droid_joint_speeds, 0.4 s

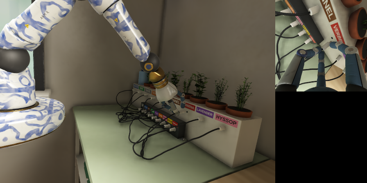R joints 38 41 24 101 17 5 18, 664 -162 135, 63 2 -78, 41 -86 30, 19, tips 0 -8 146, 31 18 147, -8 6 146. Torso joints 510. Base. Camera 214 -677 321, 44 88 -17, 90 -43 8

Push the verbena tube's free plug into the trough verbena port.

[-0.10, 0.05, -0.08, -0.09, 0.01, 0.04, 0.03, 0.97, 0.000, 0.000, 0.000, 0.000, 0.000, 0.000, 0.000, 0.000, 0.000, 0.000, 0.000, 0.000, 0.000]
